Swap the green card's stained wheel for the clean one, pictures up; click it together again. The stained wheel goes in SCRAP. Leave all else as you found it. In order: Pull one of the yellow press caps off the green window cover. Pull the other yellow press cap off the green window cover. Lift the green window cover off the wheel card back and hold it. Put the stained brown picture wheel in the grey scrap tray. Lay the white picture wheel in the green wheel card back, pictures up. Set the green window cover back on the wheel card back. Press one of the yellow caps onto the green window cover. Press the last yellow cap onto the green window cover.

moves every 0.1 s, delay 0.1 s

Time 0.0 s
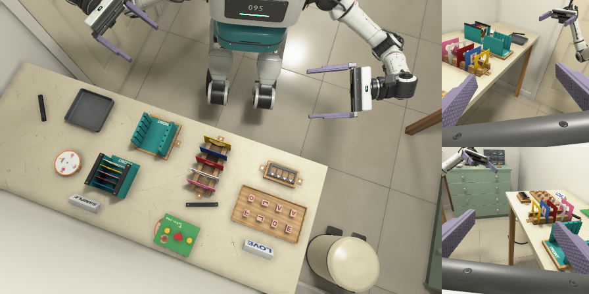C573 R442694391581521445443510419128e412738469 L572700350402521500493466594128e658724411

hold
R500498500 L500498500
R500494500e500494500 L500494500e500494500
R500488500e501488500 L500488500e500487500
R500483500e501482500 L500483500e500482500
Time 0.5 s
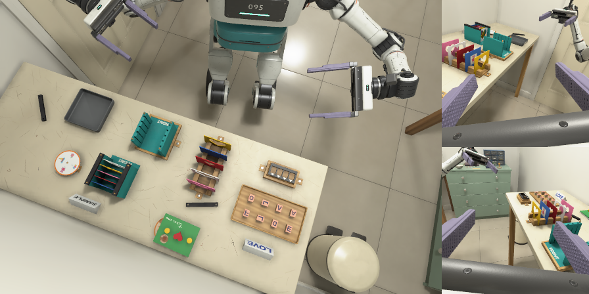C573 R442693391581521445443510419128e412737469 L572698350402521500493466594128e658723411

R500478500e499479500 L500478500e500479499
R500475500e497477499 L500475500e500478498
R500478500e498479499 L500478500e500479499
R500480500e500481500 L500481500e500481500
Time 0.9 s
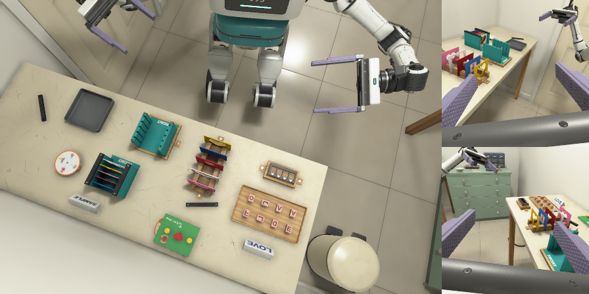C573 R442682391581521445443510419128e411728468 L572687350402521500493466594128e658714411

R500480500e500481500 L500480500e500481500
R500481500e501481500 L500481500e500481500
R500481500e501481500 L500481500e500480501
R500481500e501480500 L500480500e500480500
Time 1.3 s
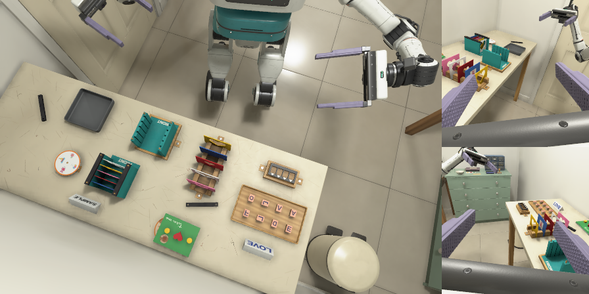C573 R442674391581521445443510419128e411719468 L572680350402521500493466594128e658705411

R500480500e500480501 L500480500e500480500
R500480500e500480500 L500481500e500480500
R500479500e500480500 L500480500e500480500
R500480500e500480500 L500479500e500480500
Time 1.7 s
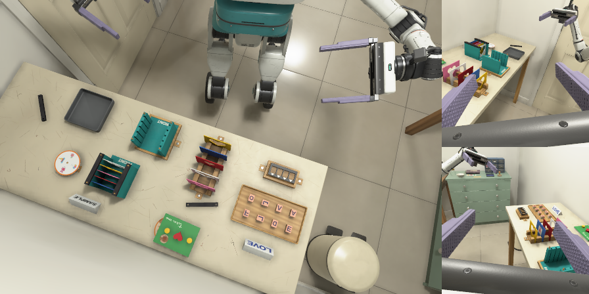C573 R442664391581521445443510419128e411710468 L572670350402521500493466594128e658696411

R500481500e500480500 L500480500e500480500
R500481500e501481500 L500481500e500480500
R500481500e501481501 L500481500e500480501
R500484500e502482501 L500484500e500482502
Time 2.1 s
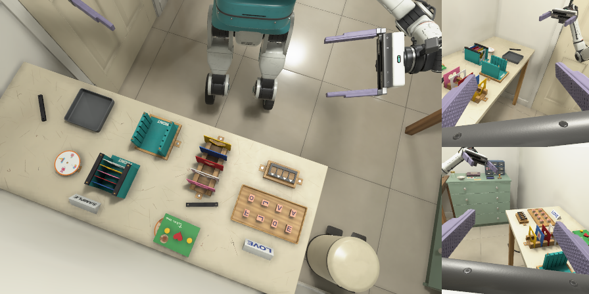C573 R442655391581521445443510419128e411701468 L572661350402521500493466594128e658687411

R500489500e503487502 L500489500e500486502
R500495500 L500495500e500493501
hold
hold
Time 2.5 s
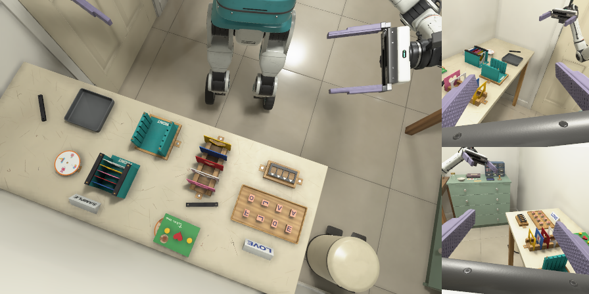C573 R442651391581521445443510419128e412695469 L572657350402521500493466594128e658681411

hold
hold
hold
B506500496
B517500489
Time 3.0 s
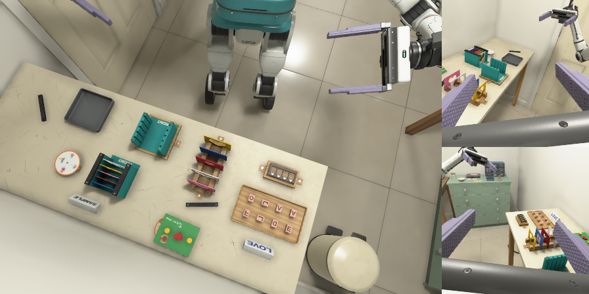C573 R442651391581521445443510419128e412695469 L572657350402521500493466594128e658681411

B530499481
B542499473
R499501499 B552499467
L499500499 B558498464
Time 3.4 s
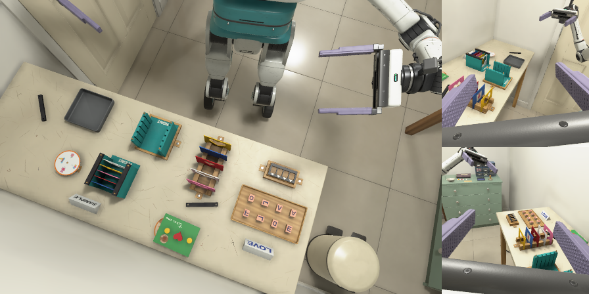C573 R435651383577521440437510423128e411695464 L563656333402521507499466594128e654681393

B560498462
B558498463
B552498466
B544499471
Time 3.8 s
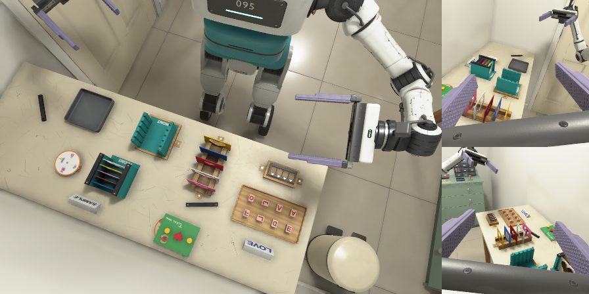C573 R423652368570521431429510431128e409695452 L544657304404521518510466593128e641681353

B534499478
B522499486
R501499501
L501499502
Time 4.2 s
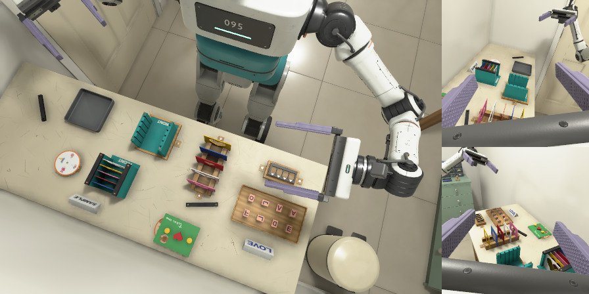C573 R416652361565521427425510435128e407695445 L532657290405521524516466593128e631681330

hold
hold
hold
hold
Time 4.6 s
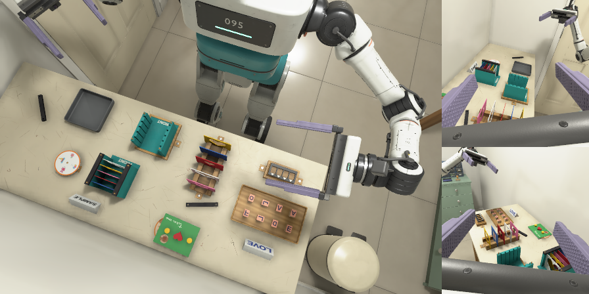C573 R417651362566521427425510435128e407695445 L533657292405521523515466593128e631681330

hold
R506508486501501501460 L491511491498498497460
R511516472503501503460 L481523481497496494460
R514521464504502504460 L475529475496495493460
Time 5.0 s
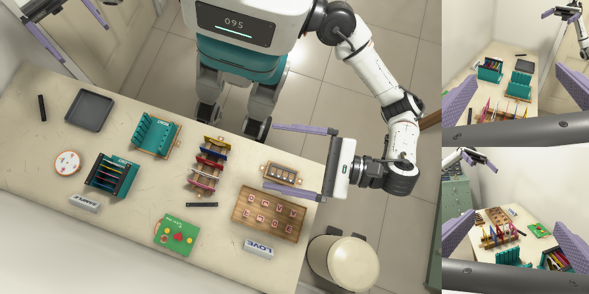C573 R418654358565523427424510436128e407695445 L530660289405525521513467594128e631681329

R515523460504502504500 L474532473495494492460
R516523459504502504460 L473533473495493491460
R516523458504503504460 L473534473495493491460
R516524458504503505460 L474535472495493491479
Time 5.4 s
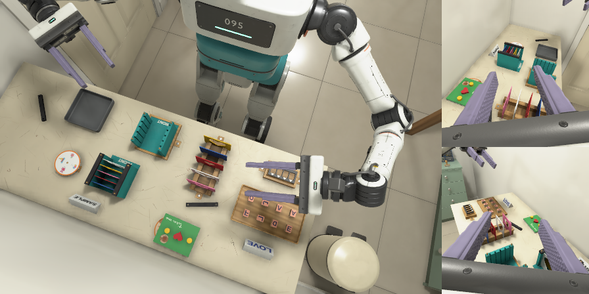C573 R426664341561531428422509438067e404693443 L519674277408537511501473596048e623683323

R516523459504503505460 L474535473495493491500
R516523459504503504463e479468490 L474535474495494492500
R516523460504502503500e477462487 L476535475495494493500
R513520467503502503500e481463486 L481529479496495494500
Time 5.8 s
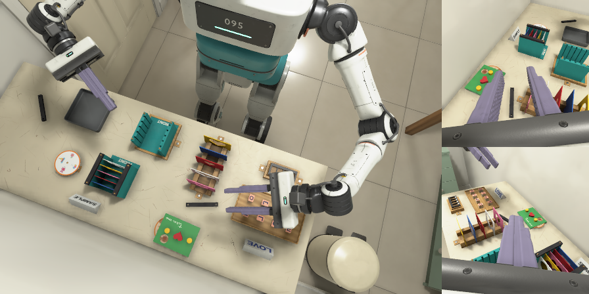C573 R433675322557540428420508441000e396682439 L507690265413549500489481598038e614685317

R509515475502502503500e485463488 L486522484497496495500
R507513479501502502500e489474487 L488519487498497496500
R507515477502502502500e495504476 L487522486498497496500
R510519469503502503500e500530462 L482528482497496495500
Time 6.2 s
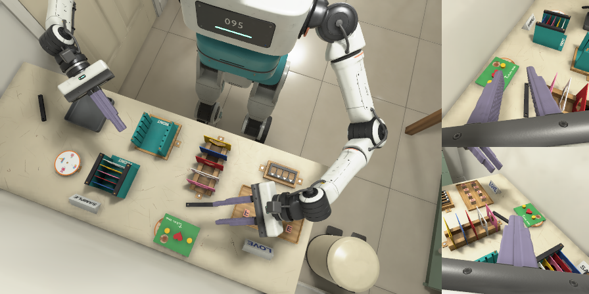C573 R438682311553545429418507443000e389667433 L501700258417556494483485597038e607686314

R514523463503502503500e505536453 L479534478497495495500
R515526461503502504500 L478537477497495494500
R515527461504503504500 L478537477496496494500
R515528461504503504500 L478538477496496494500
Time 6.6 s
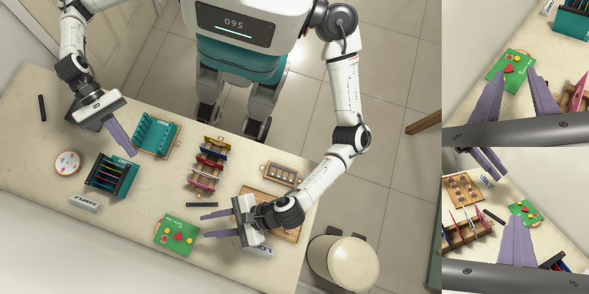C573 R444692295549551430417505445000e391681414 L491715248423562486476492597038e596688311

R514529461503502504500 L479538478496495494500
R514529462503502503500 L481532480496495494500
R514529463504502503500 L485524484497496496500
R514529462503503503500 L493513491
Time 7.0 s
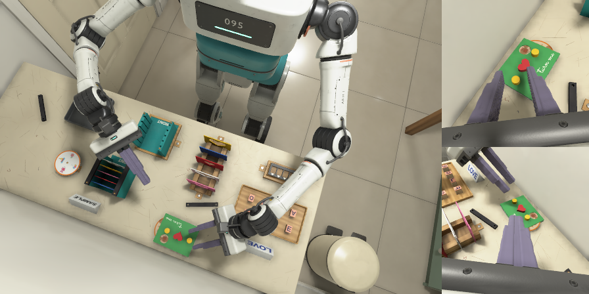C573 R452705278545557432415504447000e398689394 L482731239430568479470499595038e583689309

R514529462503503503500 L499504498
R514530463503502503500
R513530463503502503500 L500500500500500499500
R513530463503502503500
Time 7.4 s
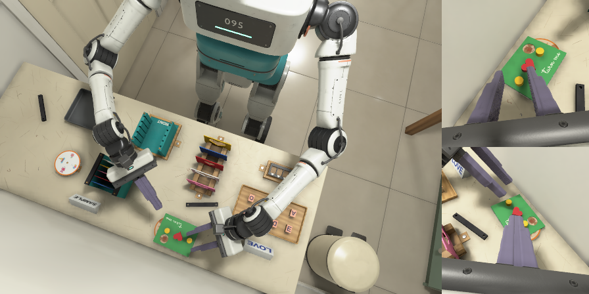C573 R459718261540563434414502450000e409693378 L482733238430568477469500595038e580690308

R513529464503502503500
R511526468503503503500
R508521475502502503500
R503512487
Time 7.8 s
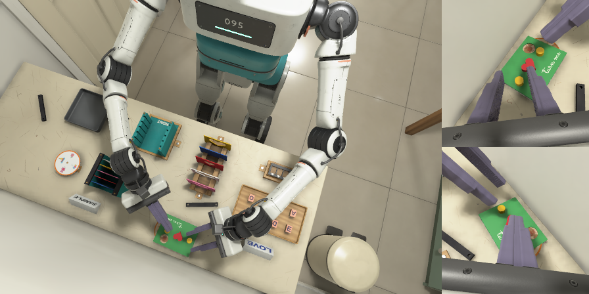C573 R465730246536568436412500452000e422692363 L482733238431569477469500595038e579689308

R500504497500501500500
hold
hold
R499501500
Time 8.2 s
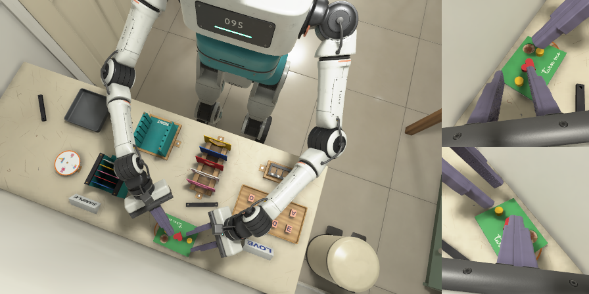C573 R466731244535568436412500452000e425692360 L481733238431568477469500595038e579689308

hold
R502507496 L497506500
R506518489500501500500 L492515499
R508523487 L490520499
R506521490 L491520499
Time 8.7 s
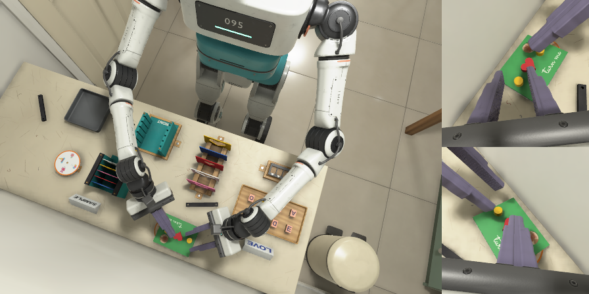C573 R467735242534568435412500453000e428692359 L480736237431568477469500595038e577690309

R503519496501501500500 L494516499
R500520501503501500500 L498512500
R499522504504500501500 L500507500
R497532508506500503500 L500505499
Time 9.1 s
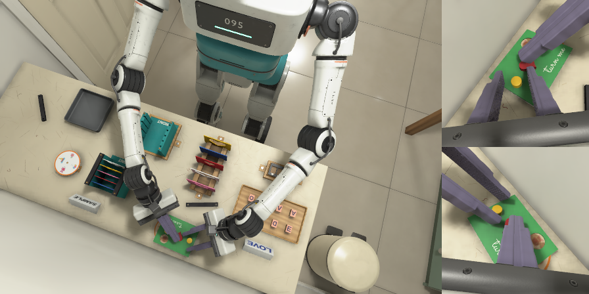C573 R469742239534568436411501454000e433693356 L477743237431568477469500595038e572691310

R496536510507500503500 L499504498500500500500
L499504497
R495537510
L499503497501500500462
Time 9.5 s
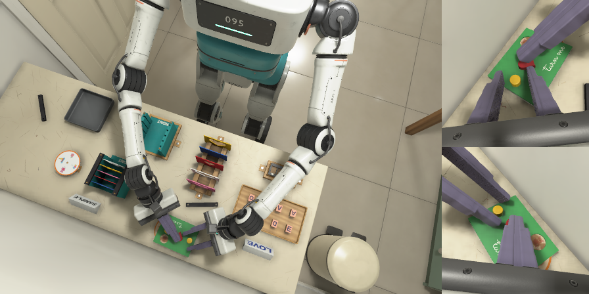C573 R469742239534568435412500453000e434692356 L477744238430568477469501595038e572692310

hold
hold
hold
L499502498500500500500
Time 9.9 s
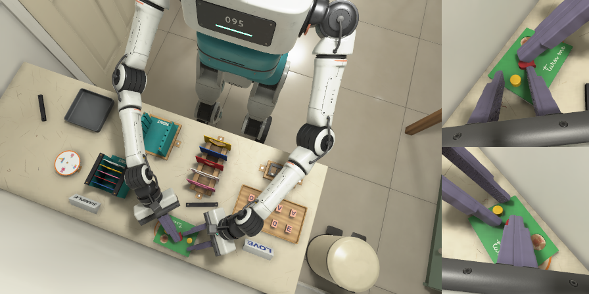C573 R469742239534568435412500453000e433693356 L477744237430568477469500595028e572692310

hold
hold
hold
L498497498500500501500
L497492497499500502500
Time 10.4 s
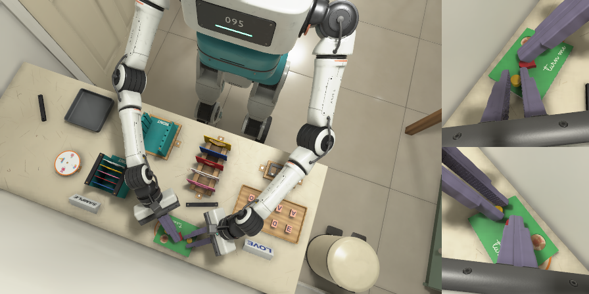C573 R469742239534568435412500453000e433693356 L477744237430568477469501595017e572692310

L496487496499500503500
L495482495498500504500
L494477495
L497492496499500502500
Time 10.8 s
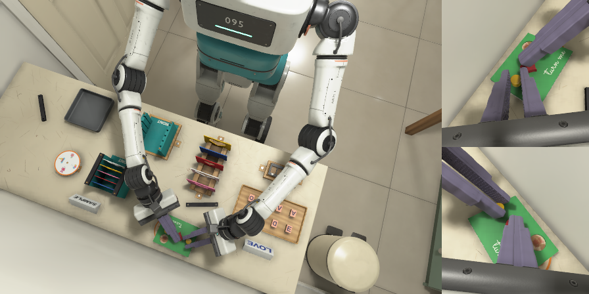C573 R469742239534568435412500453000e433693356 L476739237428565475468501595017e573692310

L498498496
hold
hold
hold
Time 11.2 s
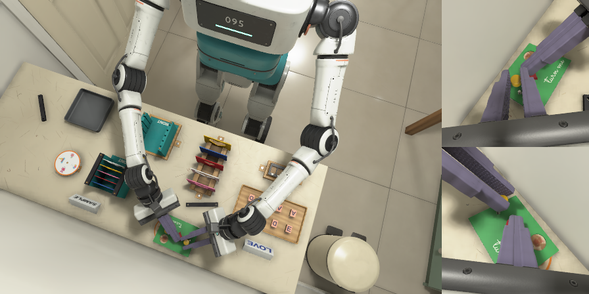C573 R469742239534568435412500453000e433693356 L476736236427563474468502595017e574691310

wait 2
L499505496
L499506495
hold
L498504497
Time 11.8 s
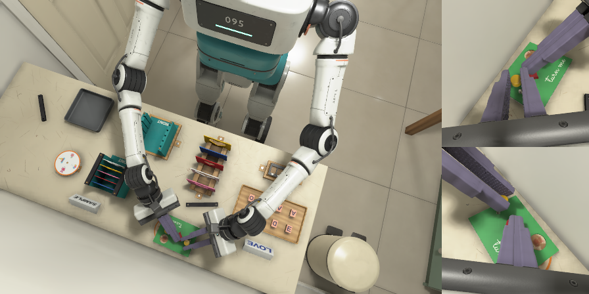C573 R469742239534568435412500453000e433693356 L476736236427563474468502595017e574691310

hold
hold
R497519505505500501500 L513503493502500498500
R497503503502500500538 L526503489503501496500
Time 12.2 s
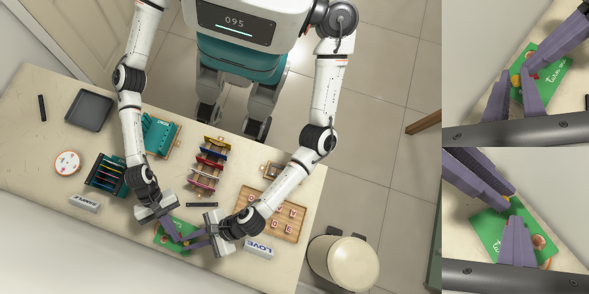C573 R469742239534568435412500453000e433693356 L476737236427563474468502595017e573691310

R493491506500500500500 L533504487503501495500
R486481512 L533506489503500495500
R478482518 L523514494502500497500
R476494520501500500500 L510523497
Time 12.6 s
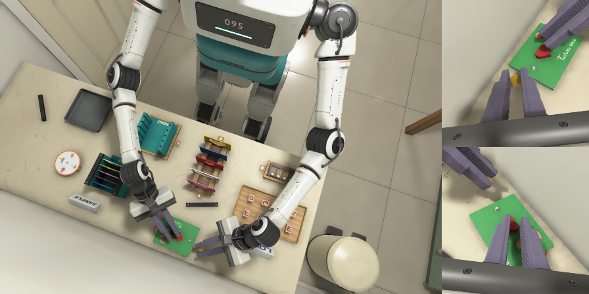C573 R466738242534567435412500453027e427693360 L489739231431569478469500595017e578688308

R484501513 L503523499
L500515500500500500521
L500508500
R500500500 L501504500
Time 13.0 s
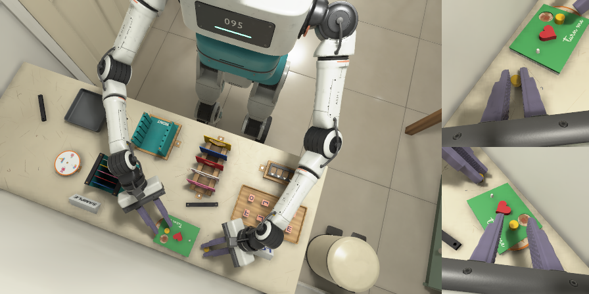C573 R459736248534568435412500453038e421694365 L492746230431569479470499595017e576690309

hold
hold
hold
L500488499
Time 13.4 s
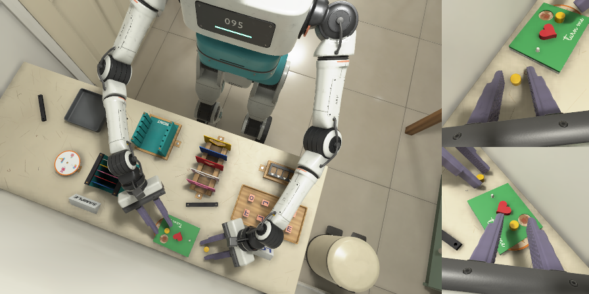C573 R459736248534568435412500453038e421694365 L492747230431570479470499595038e576690309

L498475500500500499462
L489472505500500500500e504496498
L478480512e497500500
L469489516500500501500e491502501
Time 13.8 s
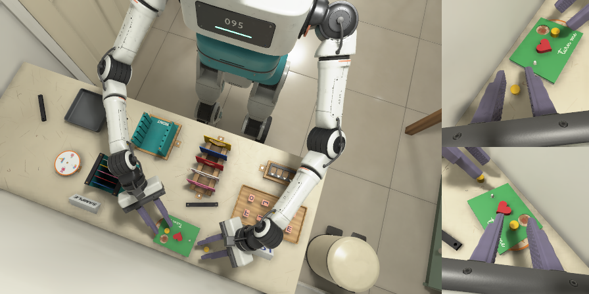C573 R459736248534568435412500453038e421694365 L489738232432570478469499595021e578688308

L466496517
L469501517500500501500
L474501513
L486501507
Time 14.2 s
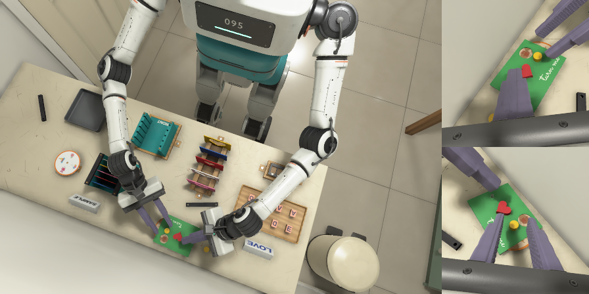C573 R459736248534568435412500453038e421694365 L474736239431569478469499595000e573689308

hold
L500500500
hold
L500500500
hold
L501499501
L501498502
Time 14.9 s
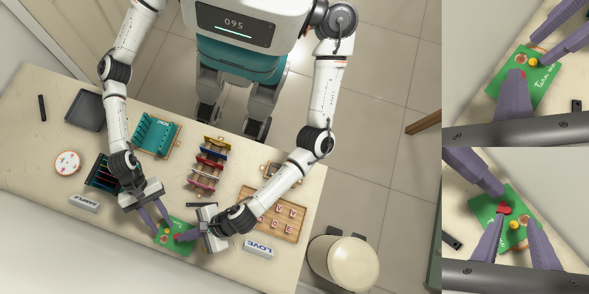C573 R459736248534568435412500453038e421694365 L472736240431569478469499595000e571689308

L501498502
hold
hold
R504510492 L493508498
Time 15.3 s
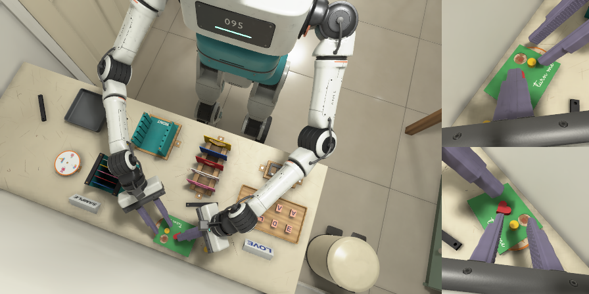C573 R459736248534568435412500453038e421694365 L472735241431569478469499595000e572690308

R507518486 L486515496499500501500
R506518490 L488516496
R502513497 L496514498
R500507500 L501515501501500498500
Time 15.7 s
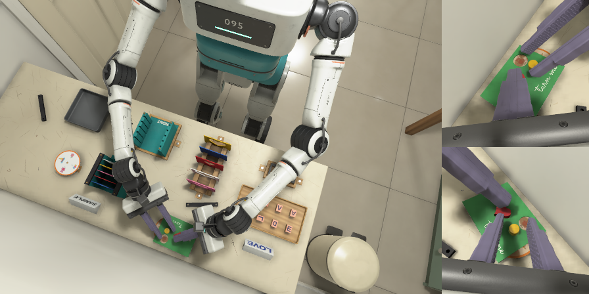C573 R461742244534568435412500453038e426694362 L468740239430568478470500595000e567690309

L503518503501500497500
R499502499 L506526505502500495500
R499504498501500500462 L509533505503500494500
L509535505504500494500
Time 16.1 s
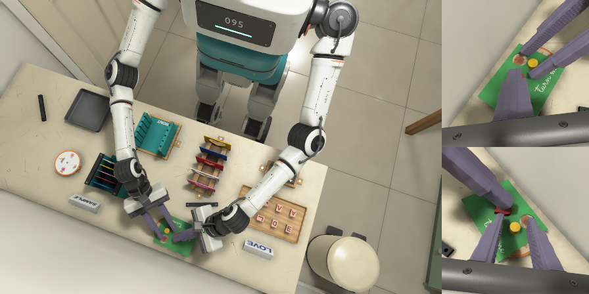C573 R461744244534568435412500453038e427695362 L468742239431568477469500595000e565690310

hold
hold
hold
hold
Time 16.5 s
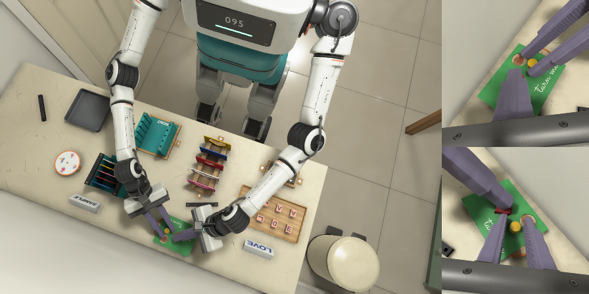C573 R461744244534568435412500453018e427694361 L468742240430568477469500595000e565690310

hold
hold
R501497496499500500500
R501492495498500499500
R501487494 L510535505
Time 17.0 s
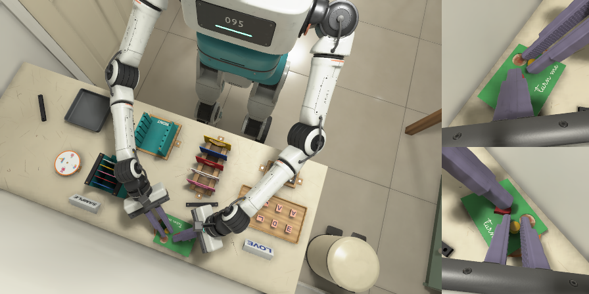C573 R461744244534568435411499453017e427694361 L468742239430568477469500595000e565690310

R501482493497500498500
R501487495497500499500e499501502
R499495496498500499500e500503503
R499498496
